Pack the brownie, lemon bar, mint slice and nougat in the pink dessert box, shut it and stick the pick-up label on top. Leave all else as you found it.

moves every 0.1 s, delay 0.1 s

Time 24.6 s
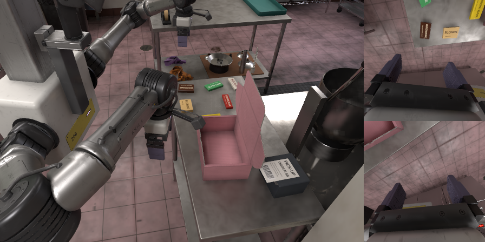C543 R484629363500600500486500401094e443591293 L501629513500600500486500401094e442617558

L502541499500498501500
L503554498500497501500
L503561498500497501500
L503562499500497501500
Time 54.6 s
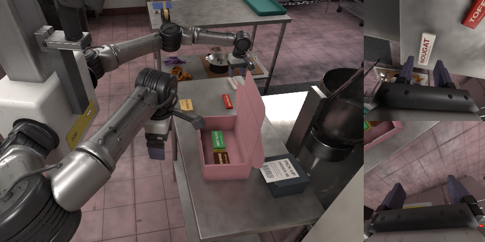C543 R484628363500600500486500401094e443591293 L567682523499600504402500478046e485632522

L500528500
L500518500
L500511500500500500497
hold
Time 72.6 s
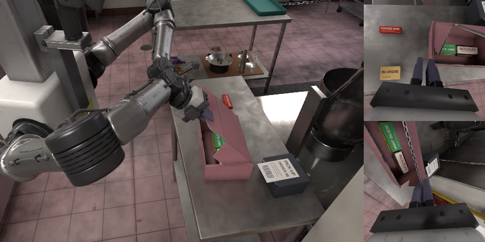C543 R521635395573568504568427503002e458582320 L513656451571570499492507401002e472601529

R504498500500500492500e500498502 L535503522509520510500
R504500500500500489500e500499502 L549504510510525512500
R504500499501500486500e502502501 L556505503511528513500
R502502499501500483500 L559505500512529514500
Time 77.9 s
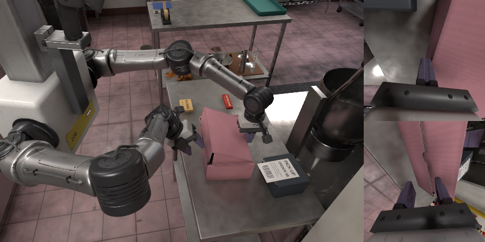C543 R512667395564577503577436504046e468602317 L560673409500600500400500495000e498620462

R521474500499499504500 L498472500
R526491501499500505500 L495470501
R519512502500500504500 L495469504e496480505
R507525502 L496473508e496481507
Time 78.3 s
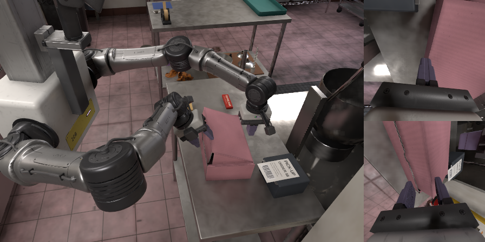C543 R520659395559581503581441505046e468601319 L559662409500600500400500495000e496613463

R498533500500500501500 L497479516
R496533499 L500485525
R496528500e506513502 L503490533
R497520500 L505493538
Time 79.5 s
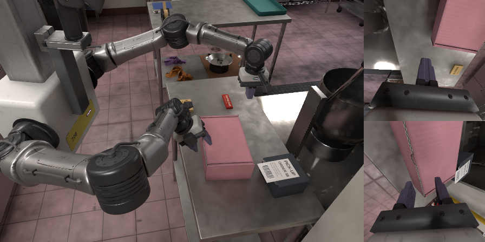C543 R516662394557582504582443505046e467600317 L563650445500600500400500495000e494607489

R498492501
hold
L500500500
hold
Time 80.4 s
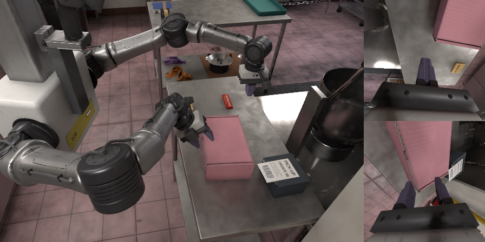C543 R521659391560580505580440506040e465601314 L563650447500600500400500495000e493606490

R555502464502495488500e495518478
R556502464502494488500e496518482
R553502466502494489500e497518485
R548502468501495490500e499518489
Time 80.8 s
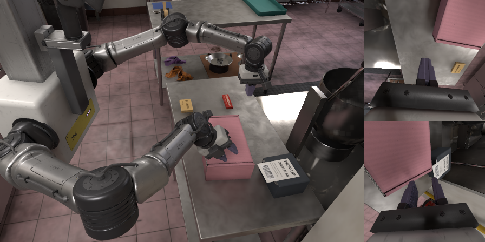C543 R543660377571569512568428511034e464609306 L563650447500600500400500495000e494606490

R536500476501497492500e499512493
R523500485501498494500
R511500494
R504500498
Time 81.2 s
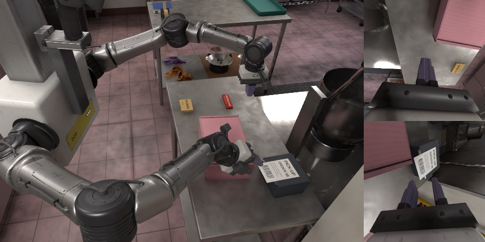C543 R556661368577562516561421513034e464613304 L563650447500600500400500495000e493606490

hold
hold
R501505500501500498500
R502510500501500495500
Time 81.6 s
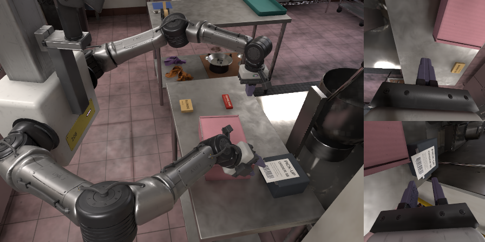C543 R556661368578561516560421512034e464613304 L563650447500600500400500495000e493606490

R504519501502500491500
R505524502503500488500
R507526501503500488500
R509522501502500489500
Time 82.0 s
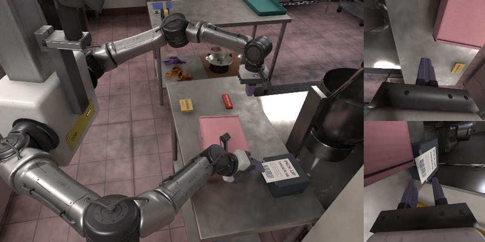C543 R558670368586548518547413510034e465626302 L563650447500600500400500495000e493606490

R512514502501500493500
R515505504501500496500
R517499504
R517499503
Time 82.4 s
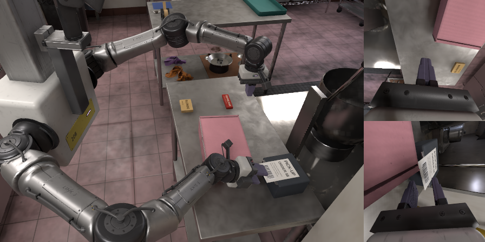C543 R564673369589542518541409508034e467633304 L563650447500600500400500495000e493606490

R515499503
R513498503
R509499503
R506499501
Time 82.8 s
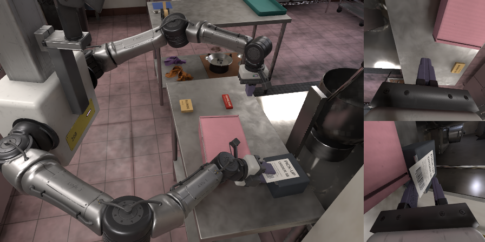C543 R569673370589542519541409508034e470633309 L563650447500600500400500495000e493606490

R503500500
hold
hold
R500500500500500500466
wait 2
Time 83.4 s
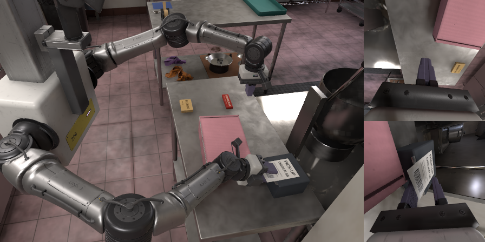C543 R570673370589542518541409508034e470633309 L563650447500600500400500495000e493606490

hold
hold
hold
R500500501
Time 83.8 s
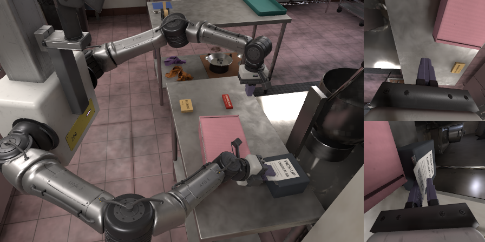C543 R570673370589542518541409508004e470633309 L563650447500600500400500495000e493606490

hold
R501499500
R501495500
R500490500500500501500
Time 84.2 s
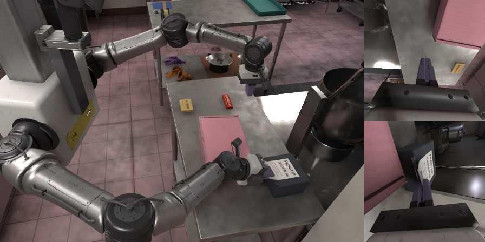C543 R570673370589542518541409508000e470632309 L563650447500600500400500495000e493606490

R502482501499500504500e501476505
R504476501498500507500e502463511
R507470501498500508500e501456515
R508470501498500510500e501460518
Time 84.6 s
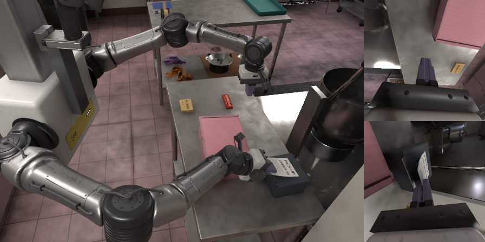C543 R572665371586548518547412510000e471620313 L563650447500600500400500495000e494606490

R508466502498500511500e501462521
R506465503498500511500
R498468509498501509500
R488476516498502507500
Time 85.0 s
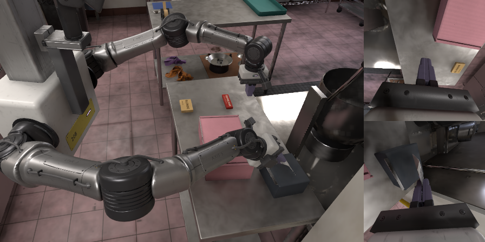C543 R574651371578560516559420512000e471607320 L563650447500600500400500495000e493606490

R474486525499503504500
R464494532500504502500e493477506
R458500536500504501500e493478508
R457502537500505500500e495481511
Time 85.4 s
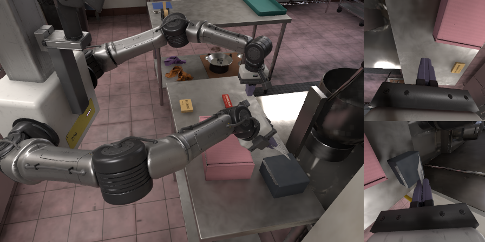C543 R563646382576564512563423510000e469598324 L563650447500600500400500495000e494606490

R457503536500505500500e497484513
R458503536500505500500e499486516
R460504534500504500500e500488518
R464505531500504500500
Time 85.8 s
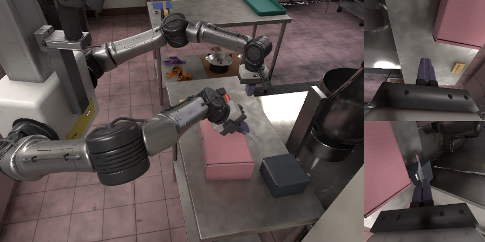C543 R546647397577564507564423506000e468592330 L563650447500600500400500495000e494606490

R473503523
R483502515500502501500
R493501506
hold
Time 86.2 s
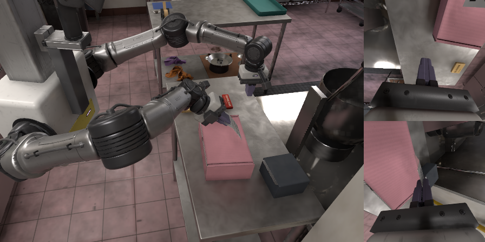C543 R536648406577564504564423503000e469590334 L563650447500600500400500495000e493606490

hold
R500504500
R500509501
R499516501
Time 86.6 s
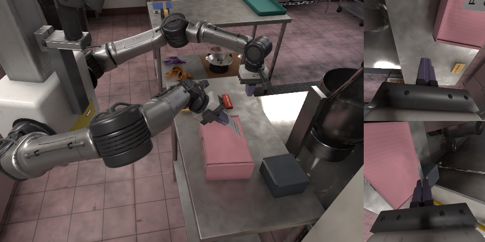C543 R536649406576564504564423503000e469591335 L563650447500600500400500495000e493606490

R498520501
R497521500
R495521500e505508502
R493518500e503506501
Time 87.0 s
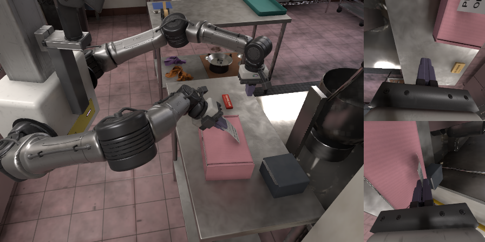C543 R535657406576564504564423503000e471595335 L563650447500600500400500495000e493606490

R491516500e503506500
R491516499e503507499
R492515499
R493515500
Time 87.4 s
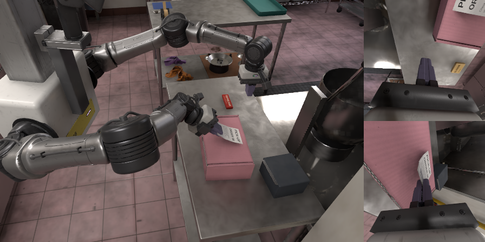C543 R531663406576564504564423503000e473598335 L563650447500600500400500495000e494606490

R494514500
R495512500
R496509499500500500511
hold
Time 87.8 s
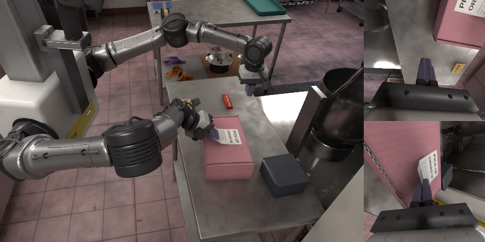C543 R529669406577564504564423503000e474601335 L563650447500600500400500495000e494606490

R499502500
hold
hold
hold
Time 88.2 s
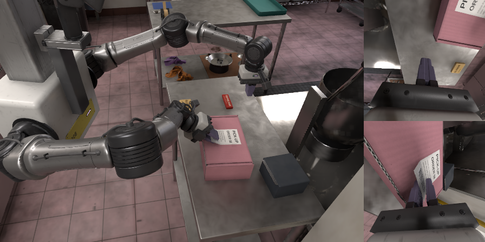C543 R529670406577564504564423504011e474601335 L563650447500600500400500495000e494606490

R500500500
hold
hold
R495498499
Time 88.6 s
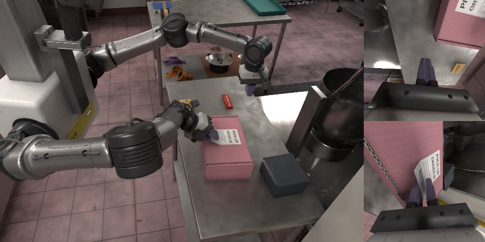C543 R529670406577564504564423504011e474601335 L563650447500600500400500495000e494606490

R489496499
R484494499
R482494499500500502489
R489492500500500508500e494487499
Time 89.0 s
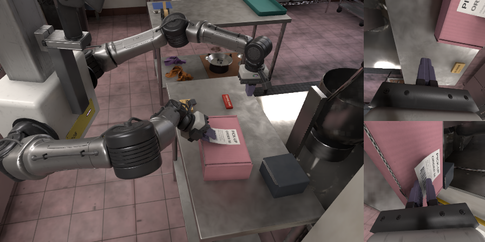C543 R524668406576564504564424503011e473599334 L563650447500600500400500495000e494606490

R499490502499500514500
R509492504499500520500
R515498506499500523500
R519508506499500522500
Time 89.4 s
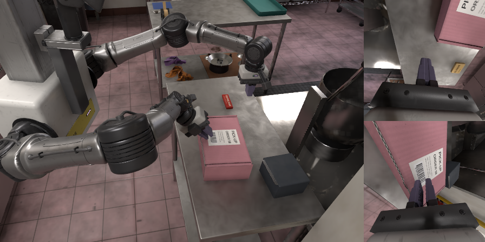C543 R524665407561580503579439504001e472596335 L563650447500600500400500495000e494606490

R518517505499500518500
R511521502499500510500
R504519501500500504500
hold
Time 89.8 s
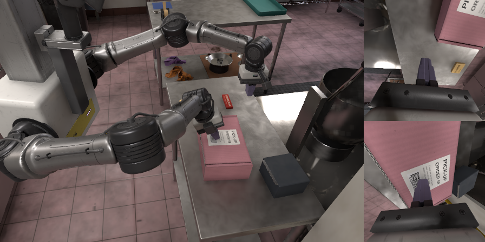C543 R530671408542591502590458505000e476603339 L563650447500600500400500495000e494606490

R500501499
R504493500
R510488500
R520490501e501500507
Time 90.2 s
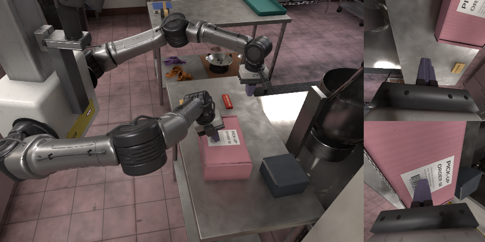C543 R531671408542591502591458504000e476603339 L563650447500600500400500495000e494606490

R526498501e504506511
R520507502
R509512501
R501511500
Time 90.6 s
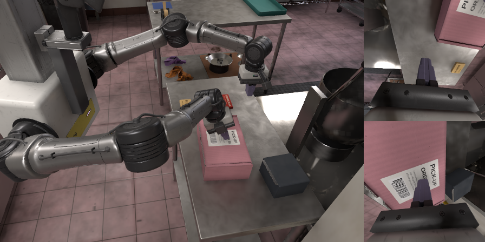C543 R540671409542591502591458504000e477606342 L563650447500600500400500495000e493606490

R500504499
R502496500
R507489500
R518489501
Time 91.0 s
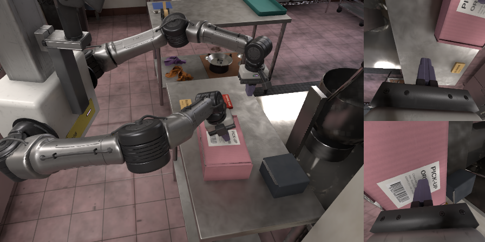C543 R540671409542591502591458504000e477606343 L563650447500600500400500495000e494606490

R526495501
R522506501
R512511501
R503512501
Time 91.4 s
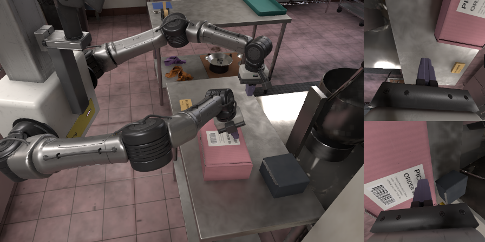C543 R549671409542591502591458504000e479611346 L563650447500600500400500495000e493606490

R501508500e500501502
R500507500
hold
hold
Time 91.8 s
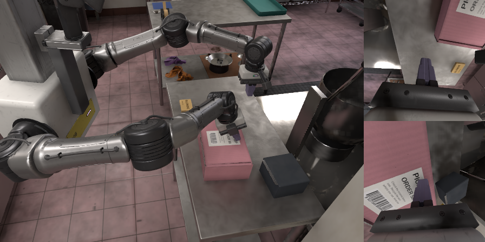C543 R549672409542591502590458504000e479610347 L563650447500600500400500495000e494606490

R499502500 L499500500500500500540
R499496500 L499500500500500500540
R498485500 L499500500500500500540
R496473499500500500540 L500500500500500500540
R489463498500500500540 L501500500500500500540
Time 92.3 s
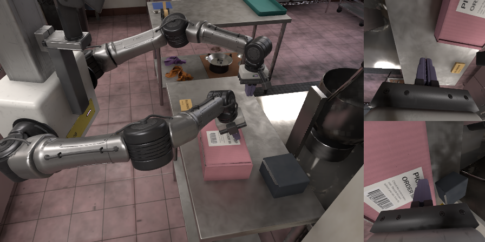C543 R549668409542591502591458504000e478608346 L563650447500600500400500495010e493606490

R481458498500500500540e488470489 L501500500500500500540
R473454499500500500540e485465488 L499500500500500500540
R469453498500500500540e483465487 L499500500500500500540
R470456498500500500540 L500500500500500500540
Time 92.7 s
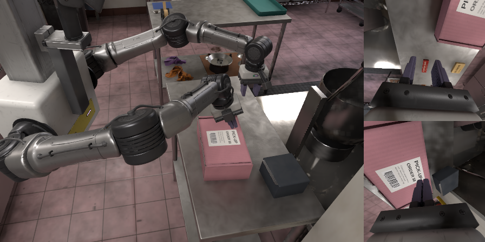C543 R540651409542591502590458504010e473595341 L563650447500600500400500495046e493606490

R474462498500500500540 L500500500500500500540
R481472499500500501540 L500500500500500500534
R488483500500500501540
R495492500500500500540
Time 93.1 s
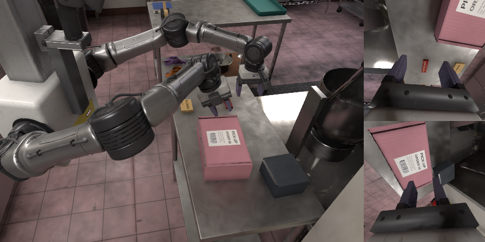C543 R531636408542591502591458504046e468588338 L563650447500600500400500495082e493606490

R499498500500500500540
R500500500500500500534
hold
hold
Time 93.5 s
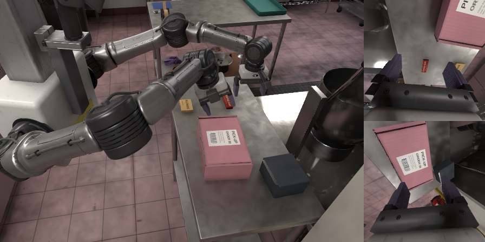C543 R530635408542591502590458504082e468587338 L563650447500600500400500495094e493606490

hold
hold
hold
hold
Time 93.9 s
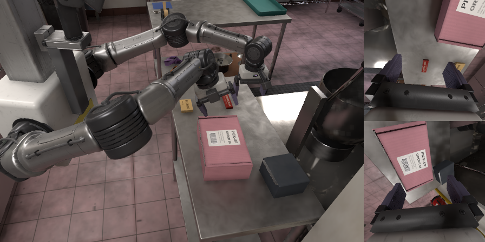C543 R530635408542591502590458504094e468587338 L563650447500600500400500495094e493606490

hold
hold
hold
hold
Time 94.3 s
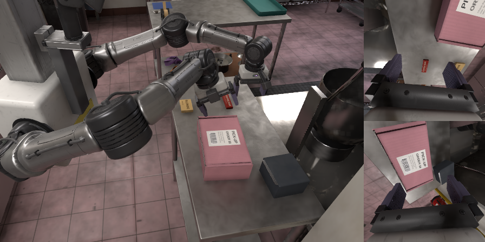C543 R530635408542591502590458504094e468587338 L563650447500600500400500495094e493606490

hold
hold
hold
hold
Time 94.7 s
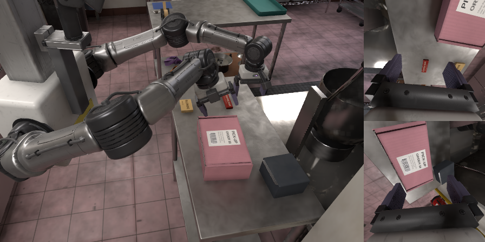C543 R530635408542591502590458504094e468587338 L563650447500600500400500495094e493606490

done
